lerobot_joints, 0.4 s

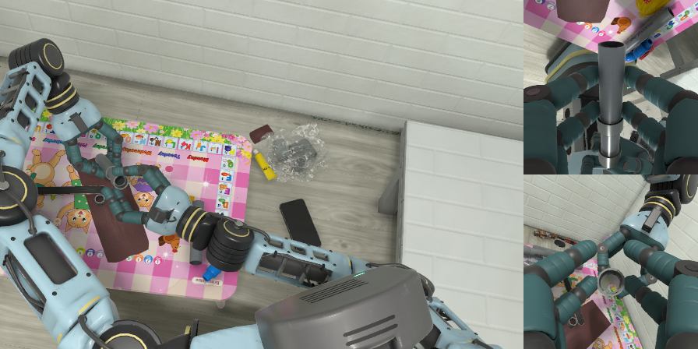R joints 45 -8 -78 89 -12 -26 111, 396 327 529, 42 91 -4, 77 -33 54, 21, tips 19 -19 131, 19 19 131, -19 19 131, -19 -19 131. L joints 100 55 -117 55 136 -103 128, 466 374 462, -37 -51 -78, 68 -72 15, 14, tips 19 16 131, 19 -15 131, -19 -15 131, -19 15 131. Torso joints 186. Camera -101 137 1488, 50 -5 -87, 9 -99 10
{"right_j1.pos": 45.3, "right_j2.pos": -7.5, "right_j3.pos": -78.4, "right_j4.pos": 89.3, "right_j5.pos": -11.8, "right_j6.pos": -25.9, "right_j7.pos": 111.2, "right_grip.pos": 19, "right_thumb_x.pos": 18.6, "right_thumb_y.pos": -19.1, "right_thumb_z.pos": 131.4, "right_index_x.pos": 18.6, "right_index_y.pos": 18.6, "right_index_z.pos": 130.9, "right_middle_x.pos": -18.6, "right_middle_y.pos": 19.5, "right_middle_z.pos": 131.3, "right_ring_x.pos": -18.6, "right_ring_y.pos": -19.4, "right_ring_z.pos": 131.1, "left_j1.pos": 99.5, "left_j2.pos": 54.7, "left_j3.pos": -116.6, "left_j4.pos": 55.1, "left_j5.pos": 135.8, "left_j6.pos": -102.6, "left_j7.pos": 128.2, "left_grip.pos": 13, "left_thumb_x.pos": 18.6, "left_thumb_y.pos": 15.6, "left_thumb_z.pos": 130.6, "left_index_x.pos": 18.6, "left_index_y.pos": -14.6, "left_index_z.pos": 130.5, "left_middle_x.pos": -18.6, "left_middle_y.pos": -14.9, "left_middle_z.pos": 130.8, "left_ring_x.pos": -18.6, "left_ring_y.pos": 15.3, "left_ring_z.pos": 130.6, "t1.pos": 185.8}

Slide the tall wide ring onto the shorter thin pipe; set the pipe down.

{"right_j1.pos": 44.7, "right_j2.pos": -9.7, "right_j3.pos": -77.6, "right_j4.pos": 83.5, "right_j5.pos": -13.0, "right_j6.pos": -22.0, "right_j7.pos": 111.2, "right_grip.pos": 19, "right_thumb_x.pos": 18.6, "right_thumb_y.pos": -18.9, "right_thumb_z.pos": 131.7, "right_index_x.pos": 18.6, "right_index_y.pos": 19.2, "right_index_z.pos": 131.2, "right_middle_x.pos": -18.6, "right_middle_y.pos": 12.5, "right_middle_z.pos": 129.3, "right_ring_x.pos": -18.6, "right_ring_y.pos": -12.5, "right_ring_z.pos": 129.2, "left_j1.pos": 99.5, "left_j2.pos": 54.7, "left_j3.pos": -116.6, "left_j4.pos": 55.1, "left_j5.pos": 135.8, "left_j6.pos": -102.6, "left_j7.pos": 128.2, "left_grip.pos": 0, "left_thumb_x.pos": 18.6, "left_thumb_y.pos": -1.9, "left_thumb_z.pos": 123.2, "left_index_x.pos": 18.6, "left_index_y.pos": 15.4, "left_index_z.pos": 113.5, "left_middle_x.pos": -18.6, "left_middle_y.pos": 17.0, "left_middle_z.pos": 111.9, "left_ring_x.pos": -18.6, "left_ring_y.pos": -14.7, "left_ring_z.pos": 112.7, "t1.pos": 185.8}
